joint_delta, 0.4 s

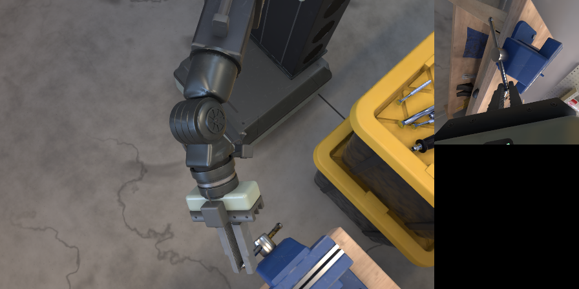R joints -36 86 42 -46 -13, 614 557 1104, 28 79 -54, -62 58 52, 14. Torso joints 743. Camera 643 520 1773, -18 -22 -96, -77 64 0

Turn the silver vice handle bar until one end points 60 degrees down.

R488479502541412486
